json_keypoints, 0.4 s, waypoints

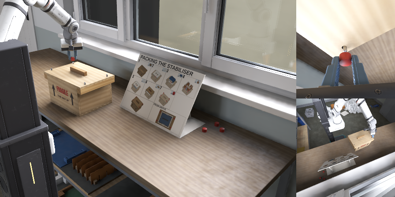R 418 -557 209, 39 -20 -90, 47 88 0, 20. Base. Camera -1067 298 758, 64 -63 -44, -70 -72 1
{"arm": {"points": [371.8, -532.7, 316.6, 408.8, -574.6, 208.5, 427.5, -539.0, 208.6]}, "base": [0.0, 0.0, 0.000]}

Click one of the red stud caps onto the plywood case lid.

{"arm": {"points": [371.7, -532.7, 300.0, 413.3, -565.9, 192.0, 422.6, -548.2, 192.0]}, "base": [0.2, 0.0, 0.001]}
